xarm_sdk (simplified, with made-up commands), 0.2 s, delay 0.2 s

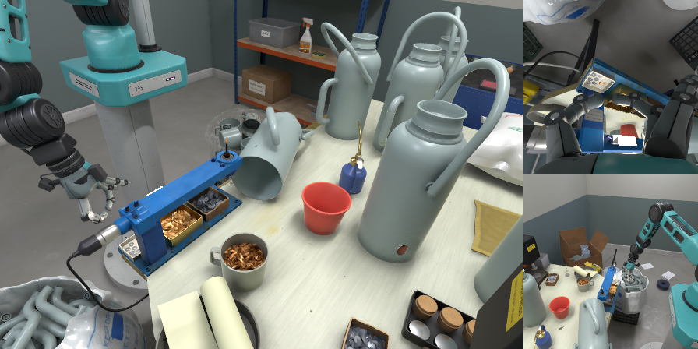R 413 -297 88, 27 21 -94, -62 79 0, 10, tips 0 -16 108, 19 85 109, 0 9 108, -19 85 109. Camera 955 -477 565, -48 64 -60, 78 62 4
arm.set_servo_cartesian([413.2, -297.5, 87.9, 180.0, 20.2, -142.1])
arm.set_gripper_position(80)
arm.move_thumb(0.0, -16.2, 107.6)
arm.move_index(19.3, 85.2, 109.5)
arm.move_middle(0.0, 8.6, 108.0)
arm.move_ring(-19.3, 85.2, 109.5)

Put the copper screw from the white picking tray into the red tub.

arm.set_servo_cartesian([457.6, -287.0, 51.8, 176.5, 28.9, -141.6])
arm.set_gripper_position(44)
arm.move_thumb(0.0, -12.6, 107.7)
arm.move_index(19.3, 86.2, 108.3)
arm.move_middle(0.0, 9.6, 108.0)
arm.move_ring(-19.3, 86.2, 108.3)
